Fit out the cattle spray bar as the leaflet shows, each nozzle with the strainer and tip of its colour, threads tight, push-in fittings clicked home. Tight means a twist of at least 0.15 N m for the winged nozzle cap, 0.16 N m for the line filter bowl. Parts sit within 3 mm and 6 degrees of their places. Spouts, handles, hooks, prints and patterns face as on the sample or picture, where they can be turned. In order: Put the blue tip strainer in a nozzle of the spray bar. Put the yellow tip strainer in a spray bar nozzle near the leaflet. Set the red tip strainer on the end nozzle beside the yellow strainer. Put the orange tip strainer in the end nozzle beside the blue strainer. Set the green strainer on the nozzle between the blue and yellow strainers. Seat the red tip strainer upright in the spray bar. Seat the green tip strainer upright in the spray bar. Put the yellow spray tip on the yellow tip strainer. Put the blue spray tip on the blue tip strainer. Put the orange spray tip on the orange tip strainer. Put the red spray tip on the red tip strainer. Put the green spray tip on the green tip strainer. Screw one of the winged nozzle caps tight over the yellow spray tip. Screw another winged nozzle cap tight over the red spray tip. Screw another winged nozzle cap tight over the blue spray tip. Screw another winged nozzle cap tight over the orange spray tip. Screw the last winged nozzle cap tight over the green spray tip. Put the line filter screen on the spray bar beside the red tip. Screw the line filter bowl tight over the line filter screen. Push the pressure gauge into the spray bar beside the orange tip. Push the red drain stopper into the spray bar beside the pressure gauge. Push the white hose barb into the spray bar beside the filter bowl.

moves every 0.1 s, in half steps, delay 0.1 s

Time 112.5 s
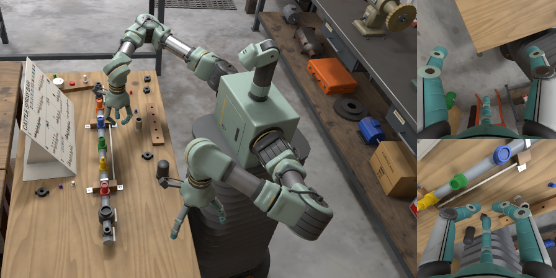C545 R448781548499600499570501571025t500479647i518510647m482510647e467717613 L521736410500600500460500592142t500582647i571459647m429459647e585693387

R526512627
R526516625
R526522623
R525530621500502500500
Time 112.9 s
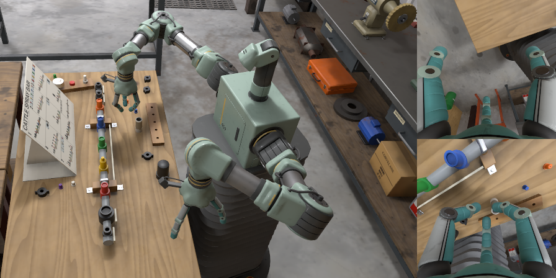C545 R452784571500600500571500570025t500479647i518510647m482510647e481722632 L521736410500600500460500592142t500582647i571459647m429459647e585693387

R525540619
R525554611
R523568601502502500500
R517580576
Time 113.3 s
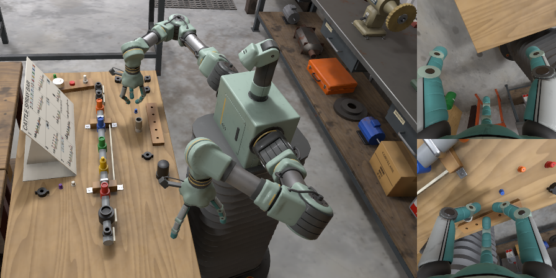C545 R456792592500600499572501570025t500479647i518510647m482510647e497731646 L521736410500600500460500592142t500582647i571459647m429459647e585693387

R512582553
R508568525
R504546509
R502524502
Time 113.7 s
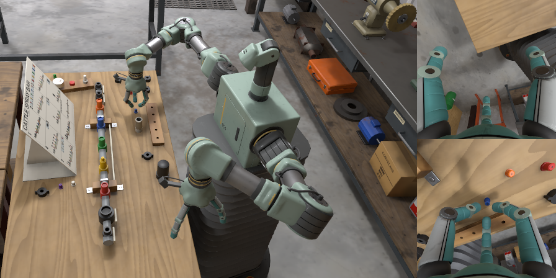C545 R457806601500600500572500569025t500479647i518510647m482510647e505736651 L521736410500600500460500592142t500582647i571459647m429459647e585693387

hold
hold
hold
hold
hold
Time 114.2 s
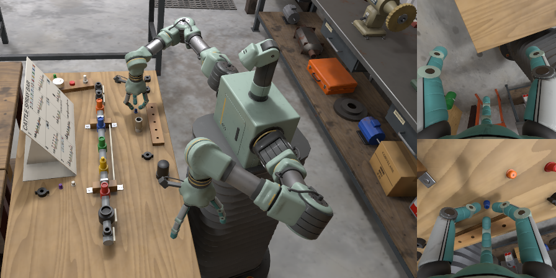C545 R457808601500600500572500569025t500479647i518510647m482510647e505736651 L521736410500600500460500592142t500582647i571459647m429459647e585693387

R502496498
R503496495
hold
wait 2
R502510502
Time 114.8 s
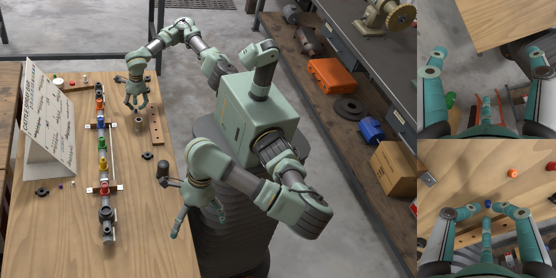C545 R457808600500600500572500569025t500479647i518510647m482510647e505736651 L521736410500600500460500592142t500582647i571459647m429459647e585693387

R503522503t500503500i498499500m502499500
R503530503t500503499i496497498m504498498
R502530502t500502500i498499500m502499500
R504520499t500502499i497498499m503498499
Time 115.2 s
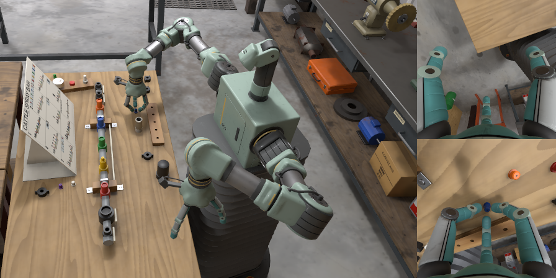C545 R458812601500600500572500569020t500482646i515509646m485509646e504736651 L521736410500600500460500592142t500582647i571459647m429459647e585693387

Rt500500501i500500501m500500501
Rt500503499i497498499m503498499
Rt500503501i498499501m502499501
Rt500505500i497498500m503498500
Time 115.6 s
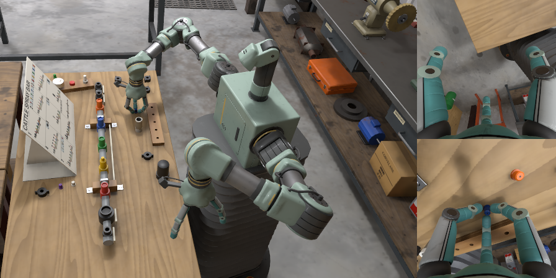C545 R458814600500600500572500569016t500484646i514508646m486508646e504737650 L521736410500600500460500592142t500582647i571459647m429459647e585693387

Ri497498501m503498501
Rt500505500i496498500m504498500
Rt500505500i496498500m504498500
Rt500501499i497499499m502499499
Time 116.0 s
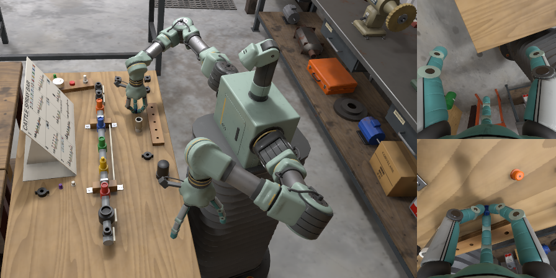C545 R458814600500600500572500569009t500488647i511506647m489507647e504737650 L521736410500600500460500592142t500582647i571459647m429459647e585693387

Rt500504497i493496496m506496496
Rt500507495i489493493m510494493
R502496502t500508495m511494493
R502480500t500508496
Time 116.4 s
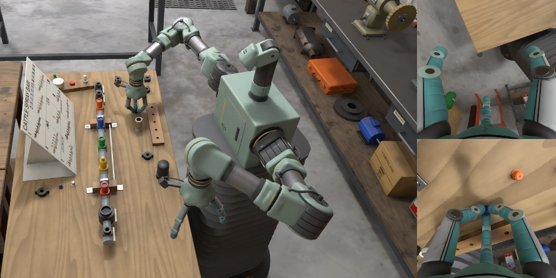C545 R458814600500600500572500569007t500488646i510506646m490506646e504737650 L521736410500600500460500592142t500582647i571459647m429459647e585693387

R500458498m510495495
R494424491
R488398482
R476386464500502500500
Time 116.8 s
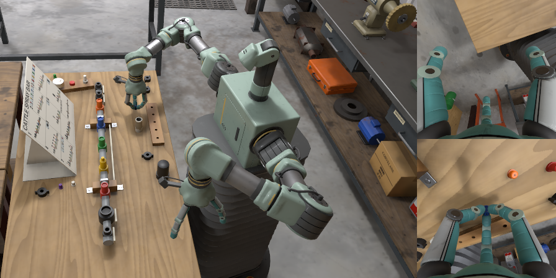C545 R457806600500600500572500569007t500488646i510505646m490506646e505736651 L521736410500600500460500592142t500582647i571459647m429459647e585693387

R463390447
R449408427e419448449
R438428416e405440433
R431448405
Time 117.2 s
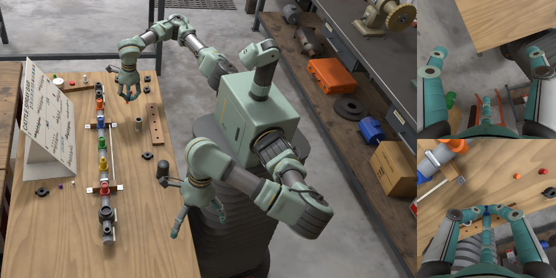C545 R450788590500600500573500569007t500488646i510505646m490506646e496731646 L521736410500600500460500592142t500582647i571459647m429459647e585693387

R428466399
R425480396
R426490398
R431500405
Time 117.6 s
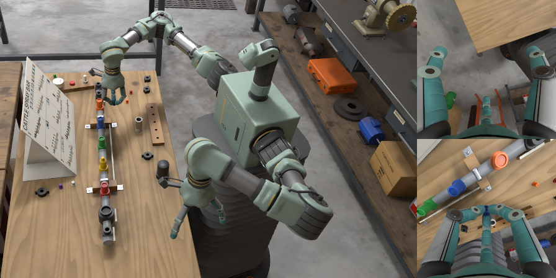C545 R437783572500600501573499569007t500488646i510505646m490506646e480722631 L521736410500600500460500592142t500582647i571459647m429459647e585693387

R441510419
R463520447498502500500
R484524475m509494495
hold
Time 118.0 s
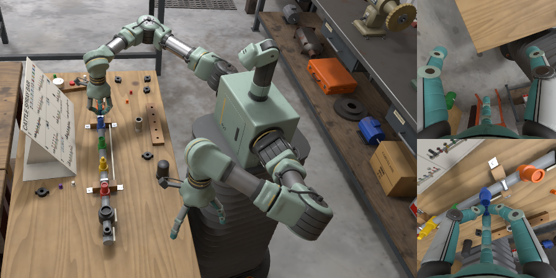C545 R427785559501600500573499568007t500488646i510505646m490506646e468720617 L520736410500600500460500592142t500582647i571459647m429459647e585693387

R502508502
hold
hold
hold
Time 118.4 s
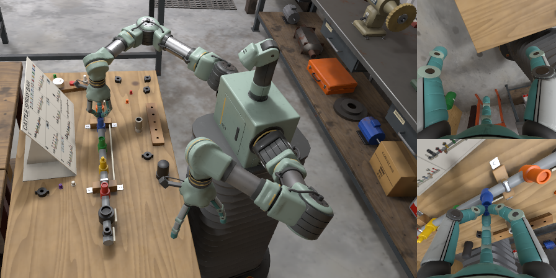C545 R427787559500600500573500568007t500488646i510505646m490506646e468722616 L521736410500600500460500592142t500582647i571459647m429459647e585693387

hold
R502496502
hold
hold
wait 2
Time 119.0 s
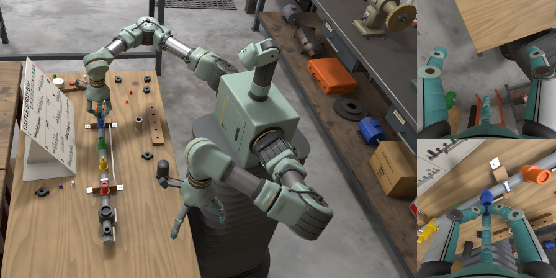C545 R427787559500600500573500568007t500488646i510505646m490506646e468722616 L521736410500600500460500592142t500582647i571459647m429459647e585693387

R502498502
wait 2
R503506503
R503514503
R503518503
R502516502
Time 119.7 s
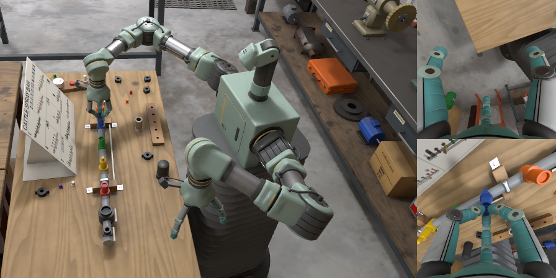C545 R427788559500600500573500568007t500488646i510505646m490506646e468722616 L521736410500600500460500592142t500582647i571459647m429459647e585693387

R502510500
hold
hold
hold
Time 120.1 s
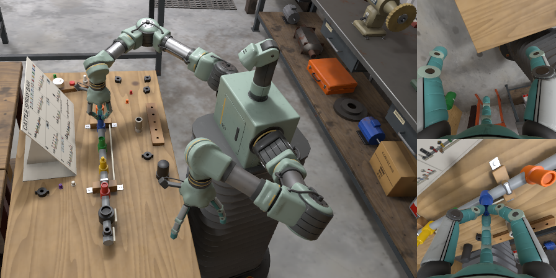C545 R427791559500600500573500568007t500488646i510505646m490505646e468723616 L521736410500600500460500592142t500582647i571459647m429459647e585693387

Rt500504498i495497497m505497497
R502496502t500501500i499500500m501500500
Rt500498500i501501500m499501500
Rt500497500i502501500m498501500
Rt500497500i503501500m497502500
Rt500498500
Ri502502500
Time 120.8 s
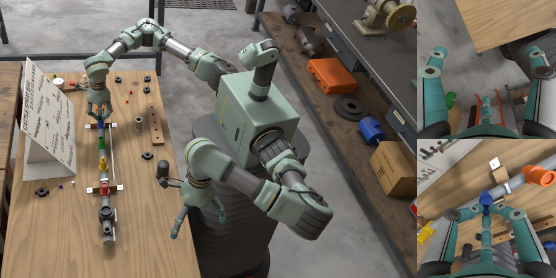C545 R427791559500600500573500568014t500485646i513507646m487507646e468723616 L521736410500600500460500592142t500582647i571459647m429459647e585693387

R502494500t500496500i504503500m497502500
R502482500t500495500i504503500m496502500
R503466503
R510450526
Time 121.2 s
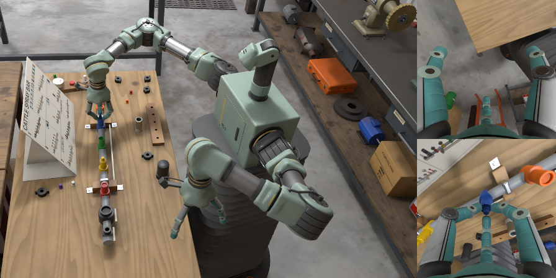C545 R427789559500600500573500568022t500481646i516509646m484509646e468723616 L521736410500600500460500592142t500582647i571459647m429459647e585693387

R520444553
R531456585500498500500
R540478606
R543496617
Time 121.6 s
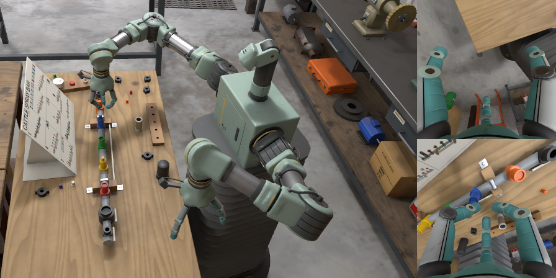C545 R430781569500600500573500568025t500479646i517510647m482510647e473720623 L521736410500600500460500592142t500582647i571459647m429459647e585693387

R543504619
R543510619
R543516617502498500500
R542528614
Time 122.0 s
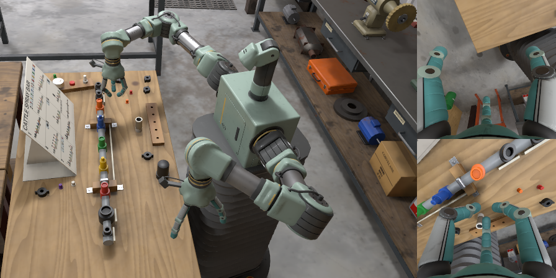C545 R437782590500600499573500569025t500479646i517510647m482510647e486724638 L521736410500600500460500592142t500582647i571459647m429459647e585693387

R543544609
R538564598
R533580583
R521590557
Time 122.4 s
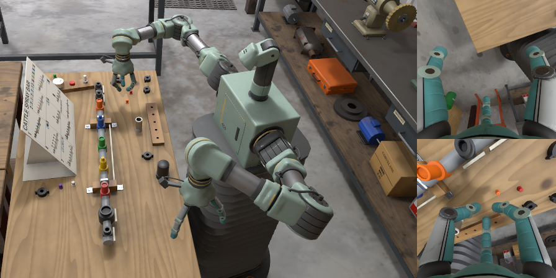C545 R444791609500600500572500569025t500479646i517510647m482510647e500732648 L521736410500600500460500592142t500582647i571459647m429459647e585693387

R514588534500498502500
R507570515
R505546505
R502522500
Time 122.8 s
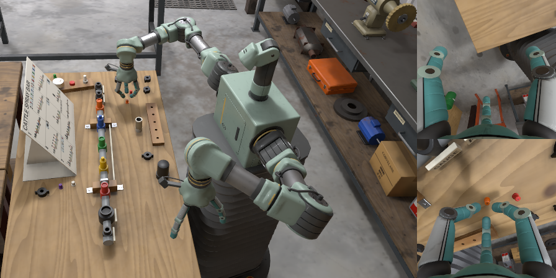C545 R446806615500600500571500570025t500479646i517510647m482510647e506736651 L520736410500600500460500592142t500582647i571459647m429459647e585693387

hold
R504498499500500500500
R504496499
hold
hold
